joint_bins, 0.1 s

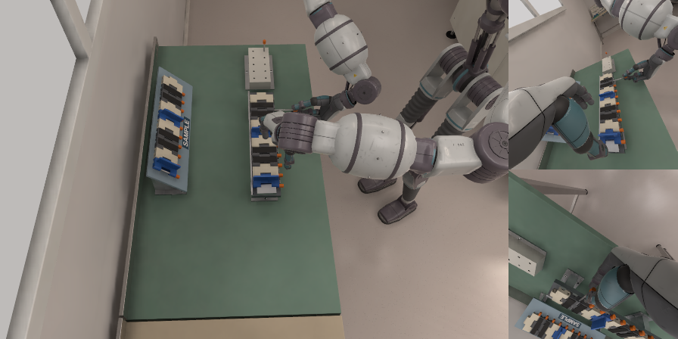R joints 96 22 -127 117 27 -94 -43, 603 -104 77, 92 -40 -5, -5 1 -100, 0, tips 22 43 153, 25 69 155, 8 56 79. L joints 92 34 -75 68 111 -77 -61, 801 126 268, 0 0 -100, 3 100 0, 94, tips 21 0 153, 30 -115 155, 6 -115 155. Torso joints 548. Base. Camera 1166 728 1282, -23 -47 -85, -91 42 1

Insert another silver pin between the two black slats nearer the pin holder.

130 129 127 125 129 132 127 0 128 128 128 128 128 128 128 128 128 128 128 128 128 128 128 128 203 128 128 128 128 128 128 128 128 128 128 128 128 128
